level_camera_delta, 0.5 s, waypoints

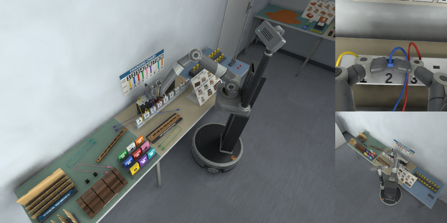R -215 1282 1283, -54 68 50, 67 -2 74, 8, tips 0 -18 159, 30 115 165, 0 13 161, -30 115 165. Base. Camera 1442, 0 76 65, 100 0 0

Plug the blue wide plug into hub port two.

R500507501483502480492t500514492i500485510m500479487r500485510 B500500500
